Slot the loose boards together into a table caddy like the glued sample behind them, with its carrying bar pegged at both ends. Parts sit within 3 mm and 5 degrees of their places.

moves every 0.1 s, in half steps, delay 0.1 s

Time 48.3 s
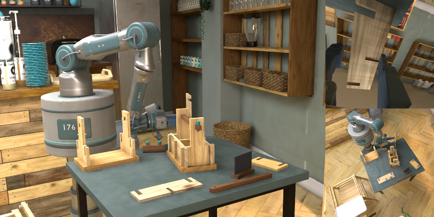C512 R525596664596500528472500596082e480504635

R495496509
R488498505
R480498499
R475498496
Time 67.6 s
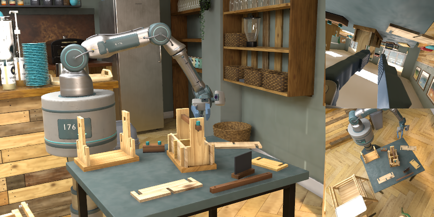C512 R544595659492524403600500492026e493503711

R498500490
hold
hold
hold
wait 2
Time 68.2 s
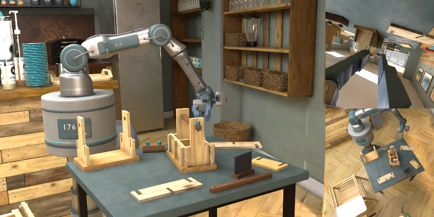C512 R544596658491524403600500491025e494504709

hold
hold
R497498496
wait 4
B498507500
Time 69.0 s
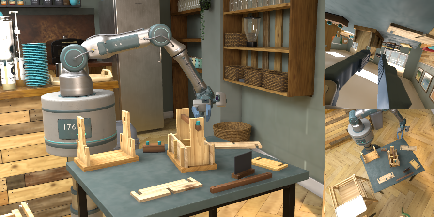C512 R544596657491524403600500491025e494504709

B495520500
B491535500
B488546500
B486552500
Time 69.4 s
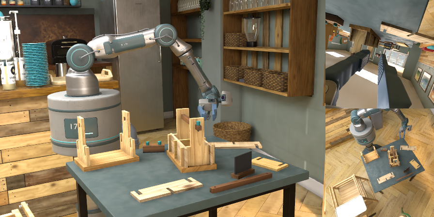C512 R554596660491524403600500491026e501505712

B485555500
B486553500
B488547500
B491536500
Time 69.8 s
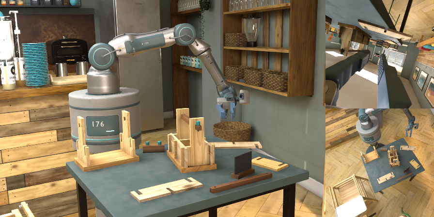C512 R576596668491524403600500491025e523504719

B494523500
hold
hold
hold
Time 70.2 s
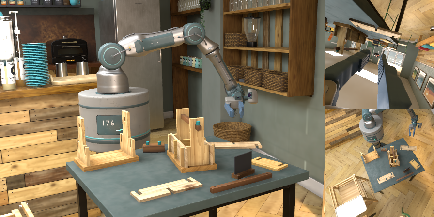C512 R584596671491524403600500491025e533503723

hold
R502500501
hold
hold
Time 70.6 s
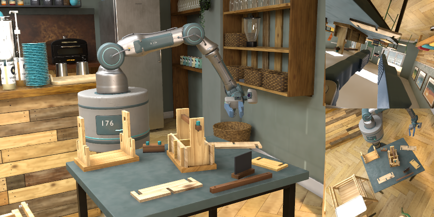C512 R584596671491524403600500491025e533504723

R497500496498500495505
R498504495496502489508
R497508492495502479500
R499510488492502471500
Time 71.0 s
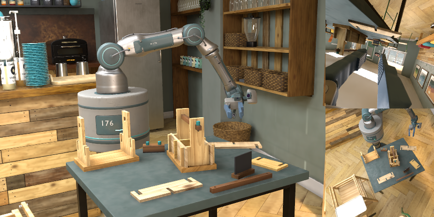C512 R584597670491523403599494490033e533505722

R500514487490502466500
R500516487491502464500
R500514487491502464500
R498514486491502464500
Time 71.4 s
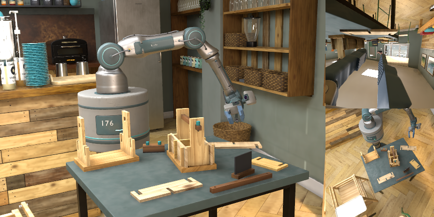C512 R584600667495518402595469489033e534509722

R498514486492500462500
R497514487492500462500
R496516489494498463500
R499516488494498463500
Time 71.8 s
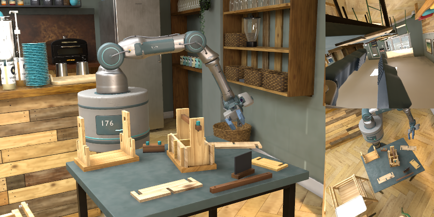C512 R584604664498513401583445491034e535513720

R499516488494498463500
R499518488494498463500
R498516490496498464500
R496516489496496464500
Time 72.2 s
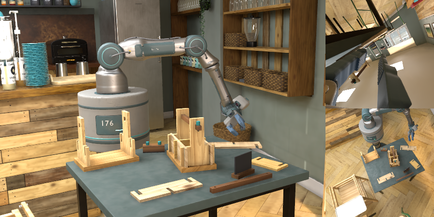C512 R584608662503509400565424495033e536518720

R496516489497496462500
R496516489497496462500
R498516490498496463500
R497518492498494463500
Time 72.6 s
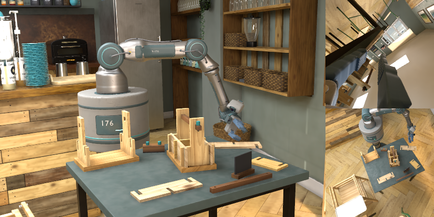C512 R584612659508505400542409499034e536523718

R497518492498494463500
R496518491500494464500
R497516492500494464500
R497516492500494469500
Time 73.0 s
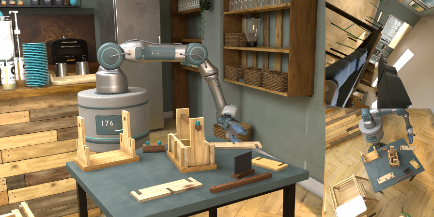C512 R584616658513502401516401500033e537528717

R497512487501496476500
R498506486501498485500
R499502488500498491500
R500500491
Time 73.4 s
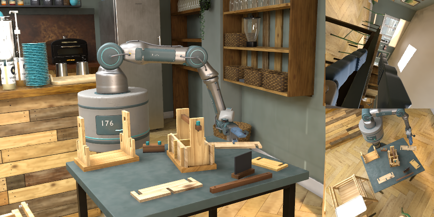C512 R584619655515500401500400500034e537531716

R498498495500500500500
hold
hold
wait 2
R502498487499500502500
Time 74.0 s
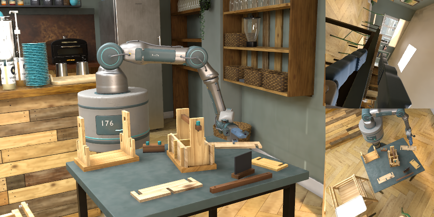C512 R584619654515500401500400500034e537531715

R507498472
R511500456501500503500
R511500447501500503494
R507502450499500502500
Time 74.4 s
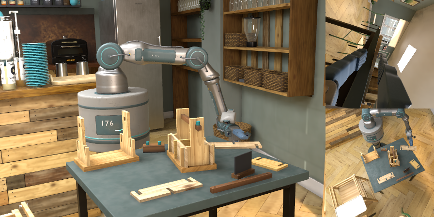C512 R586619649515500401501400500034e537532711

R506504458500500500488
R504502475500500500500
R502500487
R497500496
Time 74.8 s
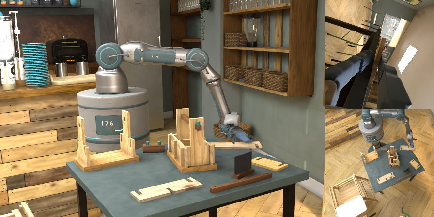C512 R587620640515500401502400500021e538534704

hold
hold
R497496501500500500478
hold
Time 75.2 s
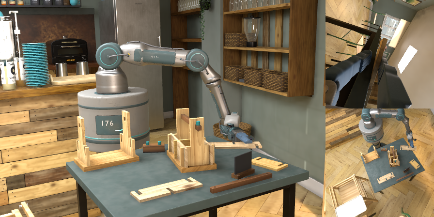C512 R587621639515500401502400500021e538534704

hold
R499498502
hold
hold
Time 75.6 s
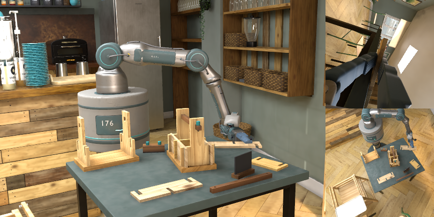C512 R587621639515500401502400500008e538534704

R497496501
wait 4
R499496502
hold
hold
hold
R496486503
R496474503
R499462502
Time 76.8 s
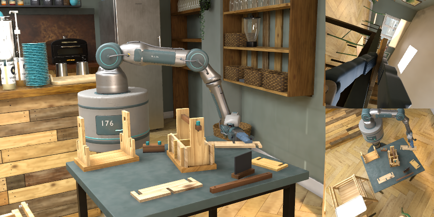C512 R587620639515500401502400500008e538533704

R500456500
R497466501
R497480501
R499490502498500499500
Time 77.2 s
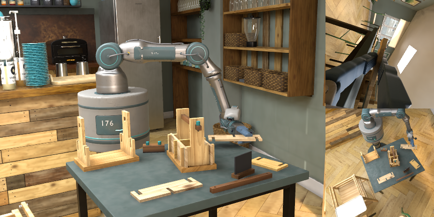C512 R587613639515501401502400500008e538526704

hold
R497498501
hold
hold
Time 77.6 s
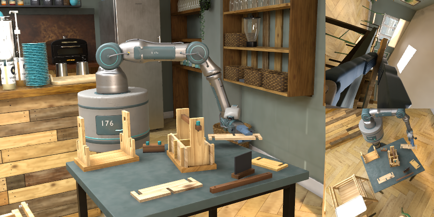C512 R587612639515500401502400501008e538526704

hold
R500484487504500502500
R501470467507500504500
R500448437513498505500
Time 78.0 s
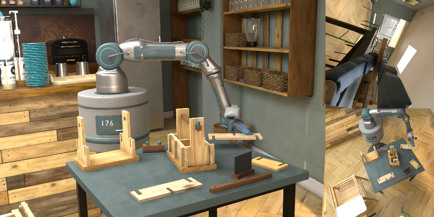C512 R588611638515501401503400499008e538524703

R500430415518498505500
R496418402521498506500
R490416399523498507500
R483414400522496509500
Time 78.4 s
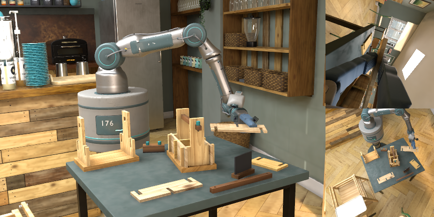C512 R588597619517515403507401486008e535505691

R476412401523496507500
R467412405523496507500
R459412408525496508500
R448422409525494508500
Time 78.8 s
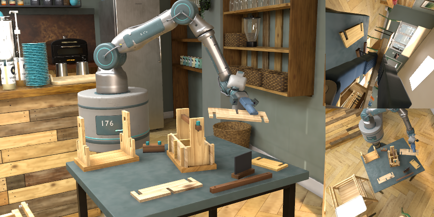C512 R582579598518533407513406469008e524480676

R436436409527494509500
R421454413529492510500
R409466418531492509500
R395472429532492507500
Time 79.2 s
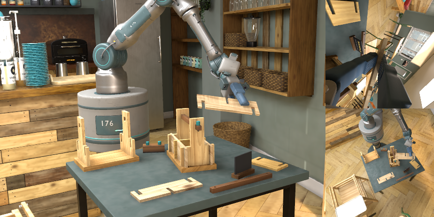C512 R568568579520552417522415452008e506461665

R388470441530490506500
R393462455527486500500
R401452466525482495500
R402448482524480492500
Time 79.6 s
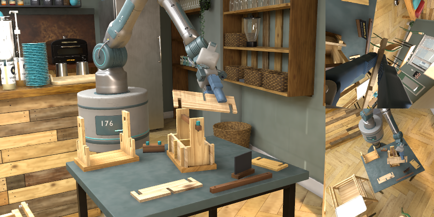C512 R546561567526569432528428437008e485449657

R407450498522478491500
R434470507516484495500
R460492509510494498500
R476504508505500503500
